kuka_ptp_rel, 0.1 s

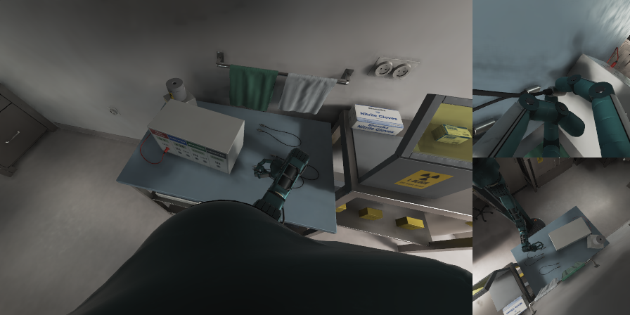R joints 47 23 71 10 -96 -102, 446 -204 44, 43 63 -64, 36 53 76, 21, tips 0 29 105, 13 8 150, -11 7 149. Torso joints 733. Base. Camera 96 -15 812, 50 -11 -86, -22 -98 0

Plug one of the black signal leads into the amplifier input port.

PTP_REL {A1 1.43, A2 -2.82, A3 5.96, A4 -0.73, A5 -3.06, A6 -1.05}
GRIP(6.5)
